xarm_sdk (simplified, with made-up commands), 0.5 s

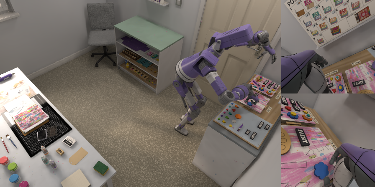R 525 -41 55, 0 0 -100, 94 35 0, 23, tips 16 20 106, 17 74 107, 6 44 74, -10 40 66. L 477 163 398, 0 0 -100, -100 0 0, 96, tips 15 12 123, 21 -106 124, 4 -106 125, -13 -107 122. Base. Camera 321 -1618 1440, -37 59 -72, 84 54 1
right.set_servo_cartesian([524.6, -41.1, 55.4, -180.0, 0.1, 110.5])
right.set_gripper_position(204)
right.move_thumb(16.4, 20.5, 106.5)
right.move_index(16.6, 73.5, 107.4)
right.move_middle(6.3, 43.6, 73.7)
right.move_ring(-10.3, 40.0, 65.7)
left.set_servo_cartesian([477.3, 162.7, 398.1, 180.0, 0.1, -89.9])
left.set_gripper_position(850)
left.move_thumb(15.1, 12.0, 123.1)
left.move_index(21.1, -105.7, 124.2)
left.move_middle(4.0, -106.2, 125.3)
left.move_ring(-12.5, -106.9, 121.5)
base.move(0.0, 0.0, 0.0)

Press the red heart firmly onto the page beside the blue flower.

right.set_servo_cartesian([445.9, -139.6, 61.0, -179.8, 0.1, 118.9])
right.set_gripper_position(180)
right.move_thumb(17.0, 22.1, 106.5)
right.move_index(16.8, 70.8, 106.9)
right.move_middle(6.3, 43.6, 74.5)
right.move_ring(-10.4, 39.9, 65.3)
left.set_servo_cartesian([476.6, 161.9, 398.8, 180.0, 0.1, -89.9])
base.move(-0.1, 0.0, 0.0)
